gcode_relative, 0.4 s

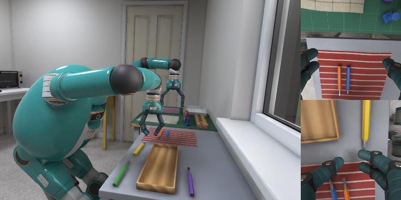R 435 -43 62, 1 -1 -100, -100 5 -1, 22, tips 0 -20 145, 12 19 146, -12 19 146. L 499 276 150, -1 0 -100, 100 0 -1, 105, tips 0 61 146, 12 -60 146, -12 -61 146. Base. Camera 581 -887 335, -18 97 -14, 98 19 5

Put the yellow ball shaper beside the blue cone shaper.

T1 G91 G1 X-27.7 Y-69.8 Z-7.2 A0.2 B0.1 C-1.3 S22.6
T2 G91 G1 X0.0 Y0.0 Z0.0 A0.0 B0.0 C0.0 S104.9
